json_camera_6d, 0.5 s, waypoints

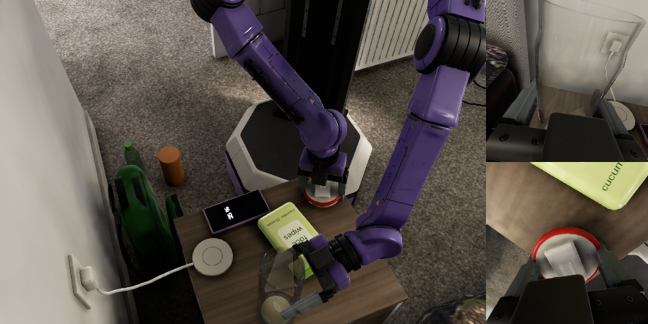R 191 68 1026, 14 65 75, -93 -17 31, 80. L 62 232 771, -88 48 -1, -40 -73 55, 77. Camera 888, -2 -60 -80
{"right": {"position": [0.191, 0.068, 1.026], "rotation": [-0.330, 0.745, -0.580, -0.934, -0.169, 0.315], "gripper": 0.080}, "left": {"position": [0.062, 0.232, 0.771], "rotation": [-0.253, -0.492, -0.833, -0.405, -0.728, 0.553], "gripper": 0.077}}

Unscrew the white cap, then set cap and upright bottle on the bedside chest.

{"right": {"position": [0.191, 0.070, 1.028], "rotation": [-0.330, 0.744, -0.581, -0.934, -0.169, 0.315], "gripper": 0.094}, "left": {"position": [0.062, 0.233, 0.772], "rotation": [-0.252, -0.490, -0.834, -0.404, -0.730, 0.551], "gripper": 0.094}}
